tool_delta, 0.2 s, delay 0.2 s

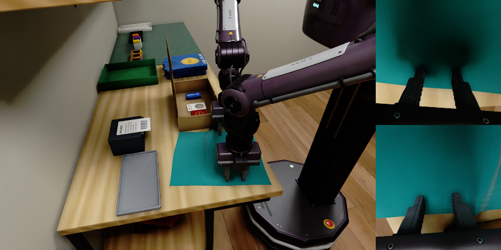R 109 527 621, 0 100 0, -100 0 1, 37. L 108 534 421, 0 100 0, 100 0 -1, 37. Base. Camera 548, -4 62 79, 100 6 0

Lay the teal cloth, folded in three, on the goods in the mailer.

R500500509500500500500 L500501503500500500487 B500500500
